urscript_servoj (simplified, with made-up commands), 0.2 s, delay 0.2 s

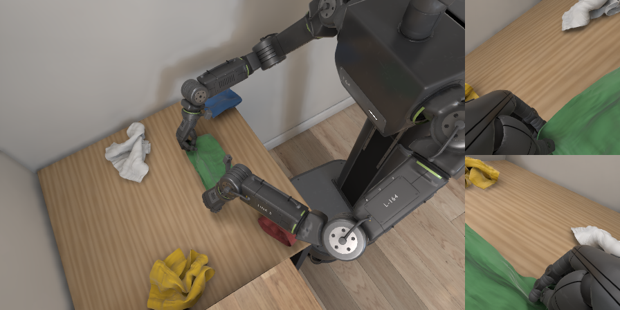R joints 23 33 -21 85 53 -65 10, 552 -228 862, -17 32 -93, 98 18 -11, 0, tips 9 49 98, 18 39 103, 2 51 107, -11 40 102, -23 42 92. L joints 54 16 -75 80 38 -65 65, 544 -24 862, -21 -20 -96, -98 7 20, 0, tips 14 -37 103, 18 -48 106, 3 -44 104, -10 -40 102, -24 -42 92. Torso joints 793. Base. Camera 567 368 1802, -11 -48 -87, -92 38 -9
right: servoj([0.4029, 0.5789, -0.3657, 1.4901, 0.9204, -1.1260, 0.1675])
right: rq_move(255)
right: set_thumb([0.009, 0.049, 0.098])
right: set_index([0.018, 0.039, 0.103])
right: set_middle([0.002, 0.051, 0.107])
right: set_ring([-0.011, 0.040, 0.102])
right: set_little([-0.023, 0.042, 0.092])
left: servoj([0.9348, 0.2859, -1.3044, 1.4008, 0.6649, -1.1290, 1.1347])
left: rq_move(255)
left: set_thumb([0.014, -0.037, 0.103])
left: set_index([0.018, -0.048, 0.106])
left: set_middle([0.003, -0.044, 0.104])
left: set_ring([-0.010, -0.040, 0.102])
left: set_little([-0.024, -0.042, 0.092])
set_torso([0.793])
set_base([0.000, 0.000, 0.0000])

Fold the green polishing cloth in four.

right: servoj([0.4435, 0.5309, -0.3905, 1.3811, 0.8754, -1.1256, 0.2058])
right: set_thumb([0.017, 0.067, 0.085])
right: set_index([0.016, 0.027, 0.096])
right: set_middle([0.004, 0.037, 0.100])
right: set_ring([-0.011, 0.041, 0.102])
left: servoj([0.9343, 0.2281, -1.2972, 1.2467, 0.7270, -1.1013, 1.0681])
left: set_thumb([0.016, -0.054, 0.095])
left: set_index([0.017, -0.035, 0.101])
left: set_middle([0.003, -0.040, 0.102])
left: set_ring([-0.010, -0.041, 0.102])
